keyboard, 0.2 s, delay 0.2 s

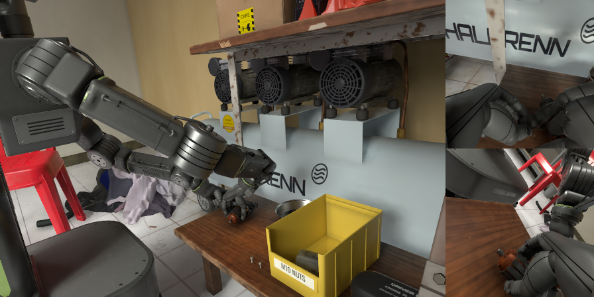R -7 450 847, 4 100 8, -89 0 46, 30, tips 13 17 104, 20 59 105, 5 60 105, -8 34 53, -18 33 48. L -23 459 910, 51 74 -44, -39 -26 -88, 8, tips 14 -26 105, 20 -45 105, 6 -49 106, -9 -36 47, -18 -35 43. Camera 727, -3 26 97, 99 11 0

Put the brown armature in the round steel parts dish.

R> a10 r2 s20 x15 ring 0 0 -1 little -1 0 -1 L> i4 l2 x8
